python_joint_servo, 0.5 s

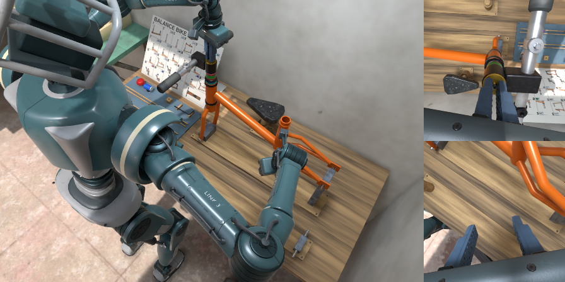R joints 85 107 -102 120 -84 57 -37, 317 -426 259, 26 26 -93, 71 -70 0, 54. L joints 103 -4 -83 67 -80 101 -119, 455 -89 458, 0 0 -100, 20 98 0, 8. Torso joints 459. Base. Camera -185 -549 1106, 47 33 -82, 58 -81 0
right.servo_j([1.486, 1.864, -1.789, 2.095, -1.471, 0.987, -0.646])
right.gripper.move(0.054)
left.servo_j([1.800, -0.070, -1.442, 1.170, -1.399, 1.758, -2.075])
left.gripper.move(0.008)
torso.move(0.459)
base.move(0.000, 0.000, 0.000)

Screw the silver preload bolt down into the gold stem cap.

right.servo_j([1.486, 1.863, -1.789, 2.095, -1.471, 0.987, -0.645])
left.servo_j([1.781, -0.078, -1.415, 1.157, -1.435, 1.788, -2.882])
left.gripper.move(0.000)
